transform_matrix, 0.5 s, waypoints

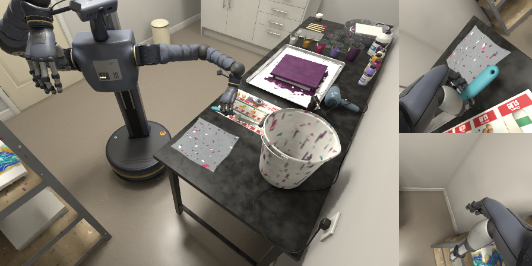R 554 3 502, 0 0 -100, 100 0 0, 96, tips 15 -12 123, 21 106 124, 4 106 125, -13 107 122, -28 104 102. L 322 606 82, 12 13 -98, -73 68 0, 22, tips 17 -28 124, 18 -66 125, 4 -64 125, -13 -61 122, -28 -61 109. Camera 1177 351 898, -66 8 -75, 12 99 0
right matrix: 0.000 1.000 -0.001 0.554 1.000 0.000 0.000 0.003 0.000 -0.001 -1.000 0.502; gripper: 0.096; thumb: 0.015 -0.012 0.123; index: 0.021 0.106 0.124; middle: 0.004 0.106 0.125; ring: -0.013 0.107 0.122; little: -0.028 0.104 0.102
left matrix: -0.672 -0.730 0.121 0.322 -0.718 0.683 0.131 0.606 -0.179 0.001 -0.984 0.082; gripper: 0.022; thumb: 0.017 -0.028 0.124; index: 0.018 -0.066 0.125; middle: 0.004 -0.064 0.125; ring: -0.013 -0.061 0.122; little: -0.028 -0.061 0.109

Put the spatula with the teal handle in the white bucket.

right matrix: 0.001 1.000 -0.001 0.554 1.000 -0.001 0.000 0.003 0.000 -0.001 -1.000 0.502
left matrix: -0.578 -0.797 0.175 0.336 -0.787 0.601 0.141 0.608 -0.218 -0.056 -0.974 0.120; gripper: 0.007; thumb: 0.015 -0.067 0.106; index: 0.020 -0.042 0.116; middle: 0.005 -0.053 0.120; ring: -0.012 -0.056 0.120
